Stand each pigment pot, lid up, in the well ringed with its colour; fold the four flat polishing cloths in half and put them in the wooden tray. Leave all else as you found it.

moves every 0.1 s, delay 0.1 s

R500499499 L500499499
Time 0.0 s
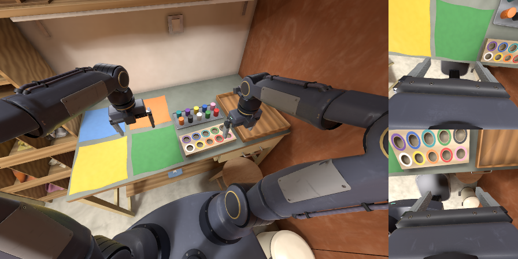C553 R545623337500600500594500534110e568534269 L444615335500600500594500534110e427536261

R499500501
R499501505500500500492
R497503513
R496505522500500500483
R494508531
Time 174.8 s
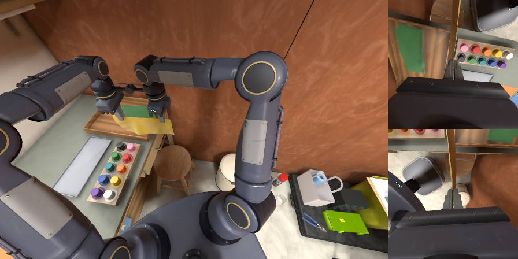C553 R466618350500600500506500600002e535544316 L421618353500600500494500400002e414547276

hold
hold
hold
hold
hold
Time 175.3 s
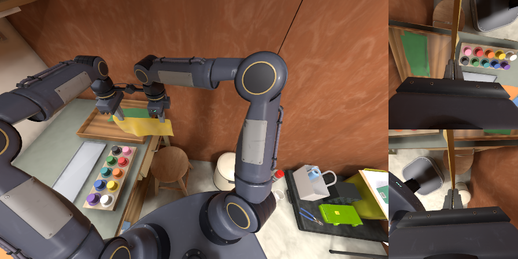C553 R466618350500600500506500600002e535544316 L421618353500600500494500400002e414547276

hold
hold
hold
hold
hold
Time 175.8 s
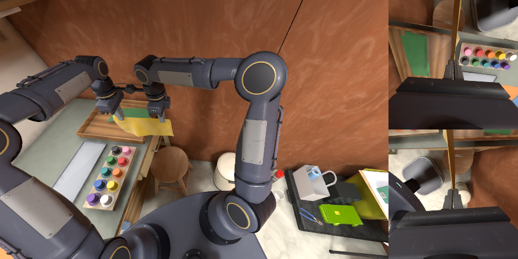C553 R466618350500600500506500600002e535544316 L421618353500600500494500400002e414547276

hold
hold
hold
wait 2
R499499500 L499499500
R498500502501500500500 L498499503501500500500
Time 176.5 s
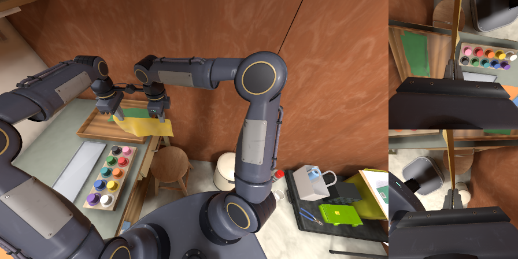C553 R466618350500600500506500600002e535544316 L421618353500600500494500400002e414547276

R495500506503500500500 L495500506502500500500
R492500509504501500500 L492501509504501500500
R488500512504501499500 L488501513505501500500
R485501516505501499500 L485500518506501499500
R483502521507501499500 L482501522507501499500
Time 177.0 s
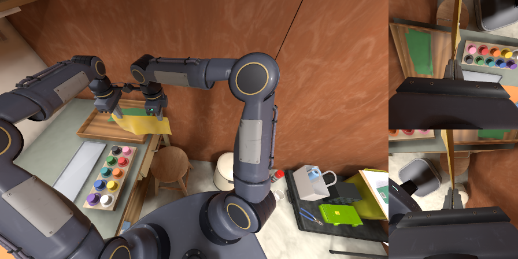C553 R462618355501600505507495600002e529546318 L417618358500600506493506400002e412549278

R480501523508501500500 L480501525508501500500
R478501525509501500500 L478501527509501500500
R476501528510501499500 L476501530510501499500
R475502529510501499500 L475501531510501499500
R475501529510501499500 L475501531510501499500
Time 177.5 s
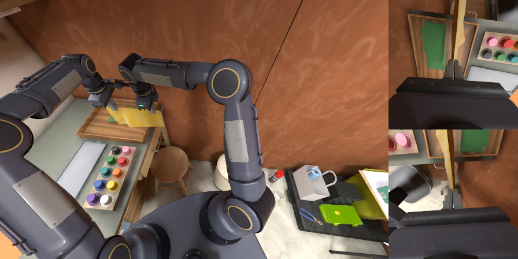C553 R450619368502598519508481598002e517552321 L406619373502598520491520402002e408556283

R476501529511501500500 L476501530510501500500
R475501528511501500500 L476501530510501500500
R475501528510501499500 L476500530510501500500
R475501529510501499500 L475501530510501499500
R476501529510501499500 L476501530510501499500
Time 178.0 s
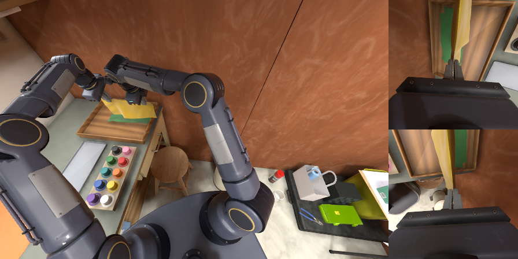C553 R437621383505593535510464593002e501563323 L393620388504593536490536407002e404566291

R477501528510501500500 L478501530511501499500
R480503527511501500500 L480502529511501499500
R483504527512501499500 L483504528511501499500
R487506524511501499500 L487506525511500500500
R491507521510500499500 L491507522510500500500
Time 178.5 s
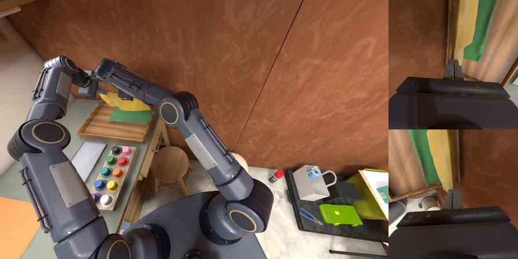C553 R426622398507585552511448585002e485579322 L382622404507585552489553416002e403581300

R495507518510500499500 L495507519510500499500
R498508517509500499500 L498508517509500499500
R499509515509500500500 L499508514509500499500
R502509513508500500500 L501508513508500499500
R503509511508500499500 L502508511508500499500
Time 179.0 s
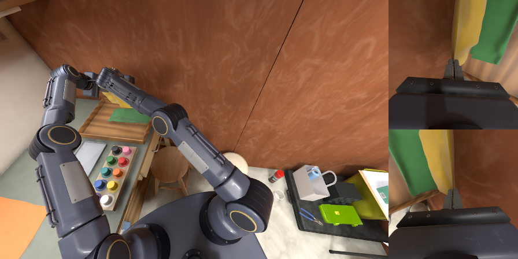C553 R424627408509576565510435575002e482585322 L379627414509576565490566425002e402588302

R504509510507500499500 L504508511508500500500
R503509510507500499500 L503508510508500500500
R503508510507500499500 L503508510507500499500
R503509510507500499500 L503509510507500499500
R504508510508500499500 L503508510507500499500
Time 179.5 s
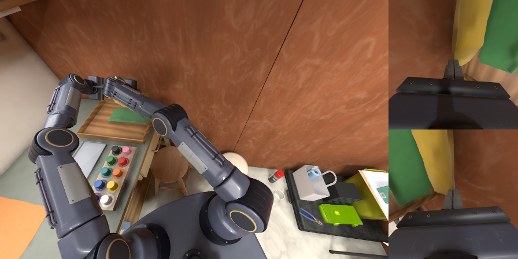C553 R424632414510567574508426566002e481588323 L380632420510566574491575434002e400592302

R503507509507500500500 L503507508507500499500
R503505507505500500500 L502505506506500499500
R503503505504500500500 L501503504504500500500
R502501502 L502501502502500500500
R502500500501500500500
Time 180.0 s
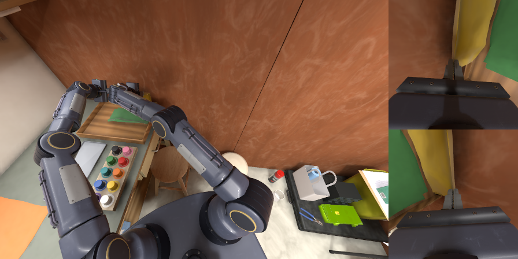C553 R425636418510559580508419559002e481589323 L381635424511559580492581441002e398595302

hold
L502499499
hold
hold
hold
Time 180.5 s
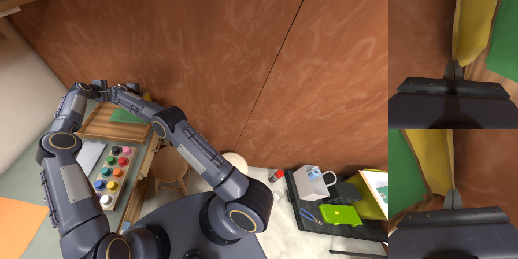C553 R425636418511559580508419559002e481590323 L381635424511559580492581442002e399596302

R503499499
L502498498
hold
hold
L502499499
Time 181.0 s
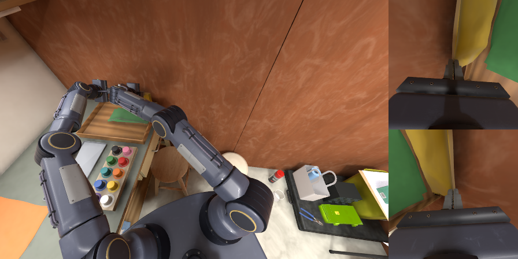C553 R425636418511559580508419559002e481589323 L381635424511559580492581442002e398595302

hold
L502499499
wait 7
R502500498 L501500498
R502502498 L501502497
R502504496 L501505496
R502507495 L501507495
R501508492498500500500 L500508492498500501500
